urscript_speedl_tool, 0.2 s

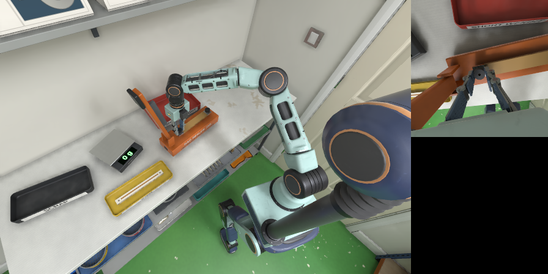R -86 765 569, -1 100 0, 67 0 75, 29. Base. Camera 873, 5 82 57, 100 -6 0

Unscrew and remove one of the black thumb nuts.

speedl(in_tool([0.000, 0.000, 0.000, 0.00, 0.00, 0.00]), a=5)
rq_move(208)
set_base([0.000, 0.000, 0.00])
